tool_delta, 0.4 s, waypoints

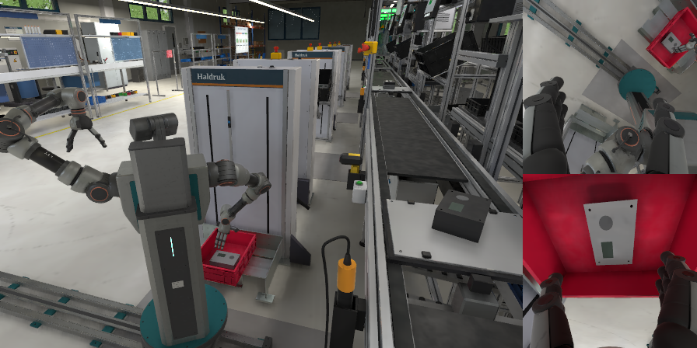R -266 1218 1735, -14 98 11, -29 6 -95, 126, tips 0 -81 142, 23 79 144, 0 79 144, -23 78 144. L -835 450 1412, 0 100 0, 96 0 27, 126, tips 0 76 145, 23 -74 147, 0 -74 147, -23 -74 147. Base. Camera 1524, -1 39 92, 100 1 0

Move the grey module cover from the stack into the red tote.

R499499494500500500500t500500500i500500500m500500500r500500500 L500500500 B500500500
